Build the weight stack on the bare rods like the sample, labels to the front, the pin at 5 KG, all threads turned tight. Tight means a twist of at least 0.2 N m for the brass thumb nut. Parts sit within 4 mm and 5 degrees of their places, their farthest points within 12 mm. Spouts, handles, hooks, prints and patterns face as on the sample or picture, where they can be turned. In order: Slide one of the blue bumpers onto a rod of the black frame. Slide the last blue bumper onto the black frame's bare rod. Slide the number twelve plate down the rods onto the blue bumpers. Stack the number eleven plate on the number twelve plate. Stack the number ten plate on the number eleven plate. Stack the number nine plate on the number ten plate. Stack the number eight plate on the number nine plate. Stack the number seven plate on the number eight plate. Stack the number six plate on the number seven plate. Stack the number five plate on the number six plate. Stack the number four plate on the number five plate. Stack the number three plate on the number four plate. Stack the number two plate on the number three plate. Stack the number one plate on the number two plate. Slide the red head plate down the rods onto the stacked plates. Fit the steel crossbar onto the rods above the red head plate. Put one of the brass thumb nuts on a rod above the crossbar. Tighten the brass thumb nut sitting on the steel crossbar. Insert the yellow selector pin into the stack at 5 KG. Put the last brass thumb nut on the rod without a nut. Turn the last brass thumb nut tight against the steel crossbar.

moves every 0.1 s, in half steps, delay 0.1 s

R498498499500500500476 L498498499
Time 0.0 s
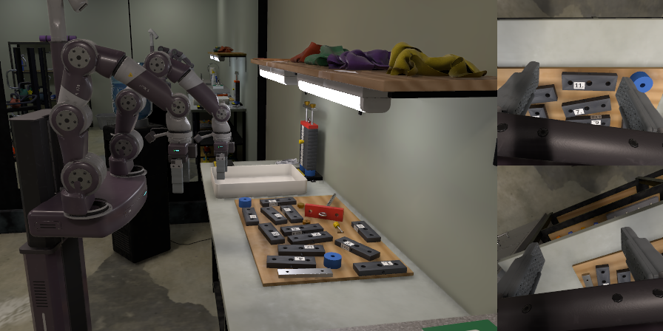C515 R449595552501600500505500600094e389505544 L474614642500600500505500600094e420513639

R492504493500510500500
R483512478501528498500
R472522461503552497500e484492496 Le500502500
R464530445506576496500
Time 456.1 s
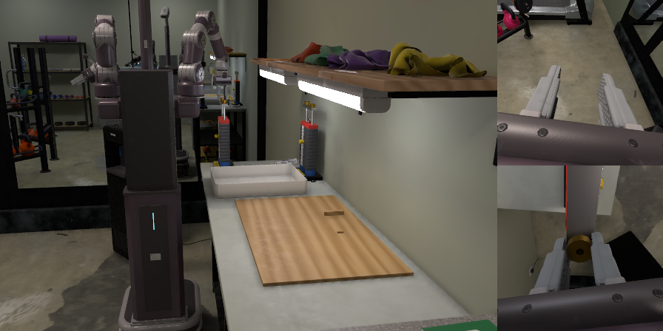C515 R466569866500600500402500482029e448466817 L267546856413548513515500599047e330473798

R500500496498608499500
R500500496498608499500
R500500496498608499500
R500500496498608499500
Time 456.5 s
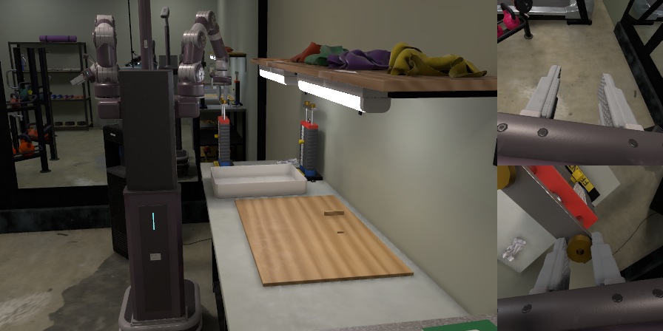C515 R466569866500600500419500558029e448466817 L267546856413548513515500599047e330473798

R500500496499606497500
R500500496499590497500
R500500496498572499500
R500498496498564499500
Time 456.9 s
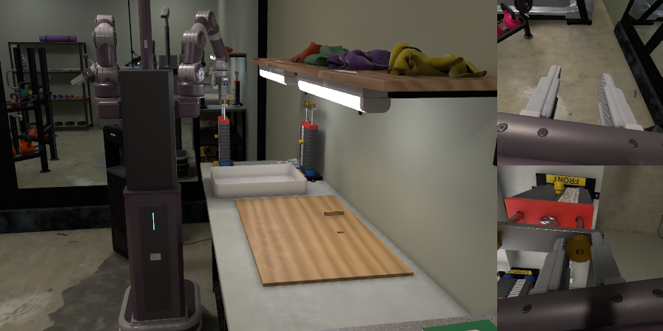C515 R466569866500600500472500596029e448466817 L267546856413548513515500599047e330473798

R500498496498564499500
R500498496498564499500
R500498496498564499500
R500498496498562499500
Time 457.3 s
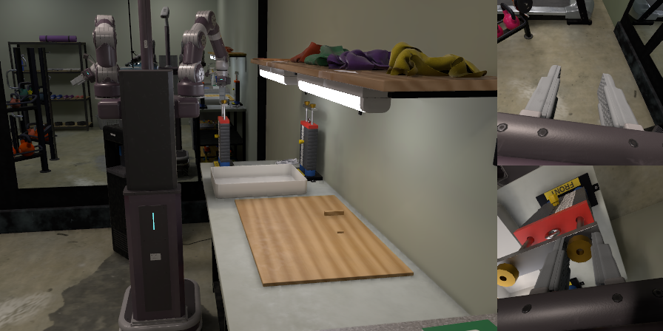C515 R466569866500600501519499598029e448466817 L267546856413548513515500599047e330473798

R500498496498562499500e502496507 Le499502502
R500498496498564499500
R500498496498562499500
R499498497498548499500
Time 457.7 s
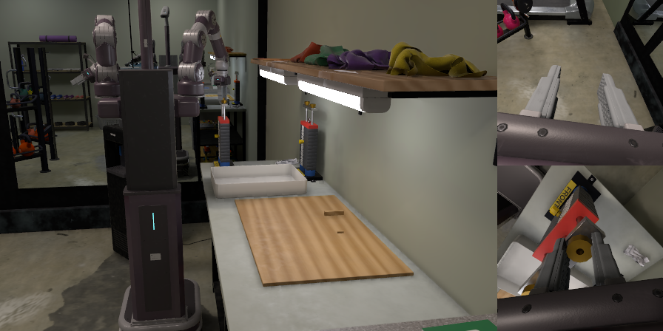C515 R466569866500600500560500580029e448465817 L267546856413548513515500599047e330473798

R497498497500532500500
R497498497500522500500
R499498497500520500500
R499498497500520500490
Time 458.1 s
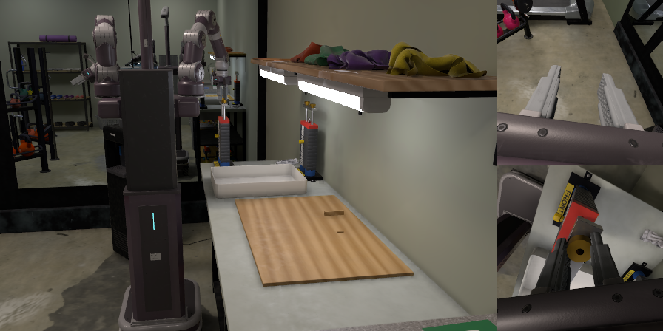C515 R466569866500600500574500568028e448466817 L267546856413548513515500599047e330473798

R500498496500524500500
R499498497500496500500
hold
hold
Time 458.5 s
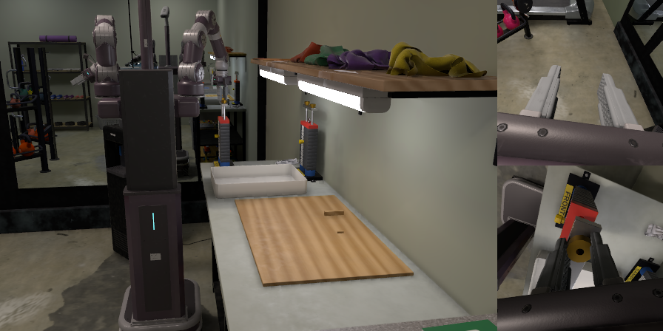C515 R466569866500600500577500564027e448466817 L267546856413548513515500599047e330473798

hold
hold
R499498497500540500500
R499498497500574500500
R499498497500560500500
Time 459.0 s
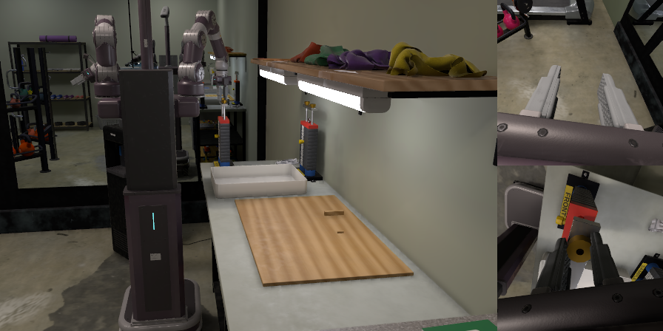C515 R466569866500600500590500544027e448466817 L267546856413548513515500599047e330473798

R499498497500526500500
R500498496500510500500
hold
R500498496500504500516
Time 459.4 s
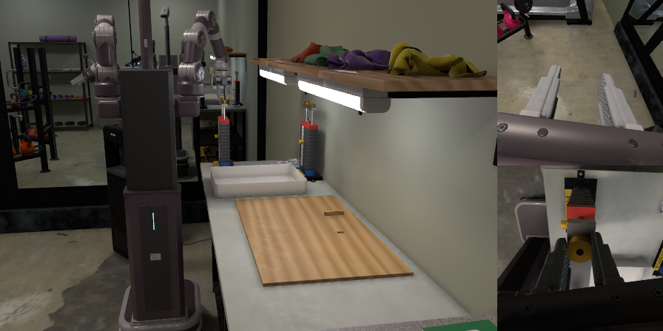C515 R466569866500600500594500535028e448466817 L267546856413548513515500599047e330473798

R500498496500504500500
hold
hold
hold
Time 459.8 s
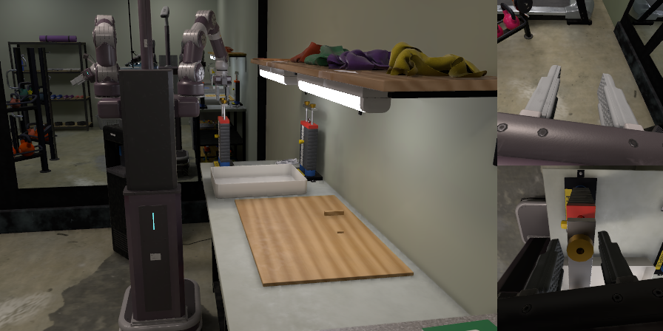C515 R466569865500600500594500533044e448466817 L267546856413548513515500599047e330473798

R500496500
R500492500
R499476497
R499458497
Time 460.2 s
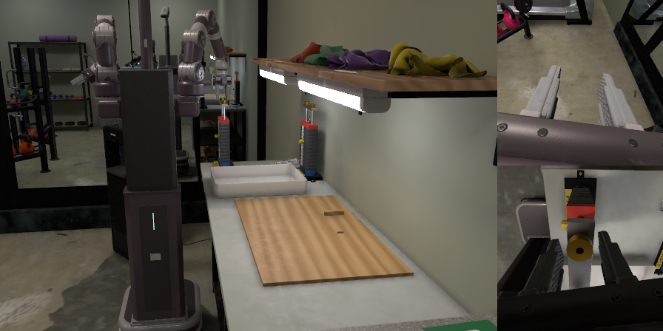C515 R466567866500600500594500533044e448465816 L267546856413548513515501599047e330473798

R499452497
R499456497
R501472498
hold
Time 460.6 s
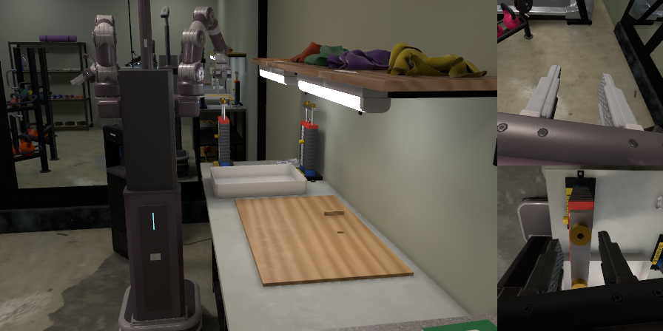C515 R466558866501600500594499533044e447462813 L267546856413548513515500599047e330473798

hold
R499500497
hold
hold
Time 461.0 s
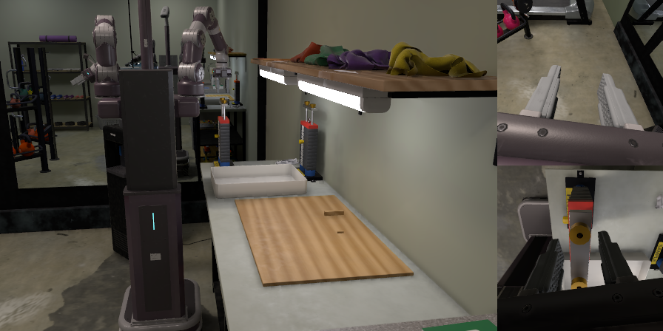C515 R466559866500600500594500533044e447462813 L267546856413548513515500599047e330473798

hold
hold
hold
hold
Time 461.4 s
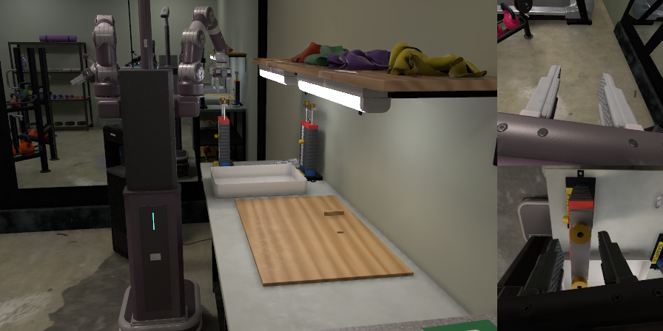C515 R466558866500600500594500533044e447462813 L267546856413548513515500599047e330473798

hold
hold
hold
hold
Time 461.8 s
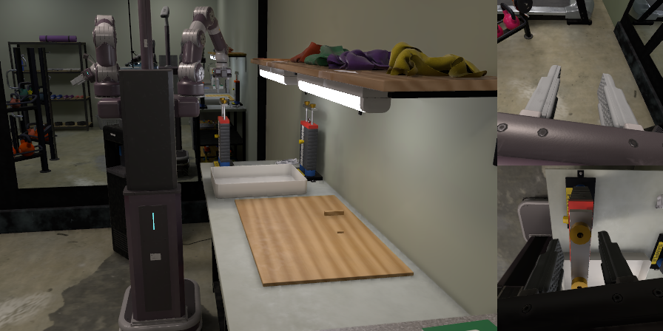C515 R466559866500600500594500533044e447462813 L267546856413548513515500599047e330473798

hold
hold
hold
hold
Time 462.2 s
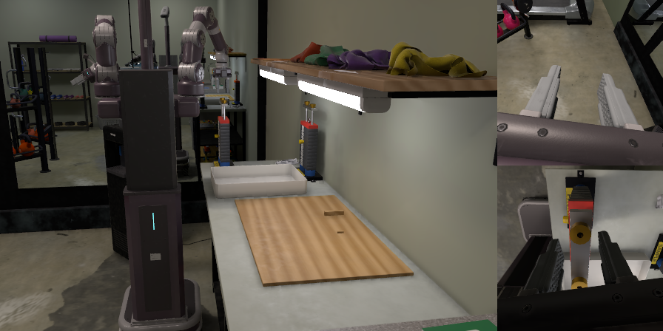C515 R466558866500600500594500533044e447462813 L267546856413548513515500599047e330473798

done
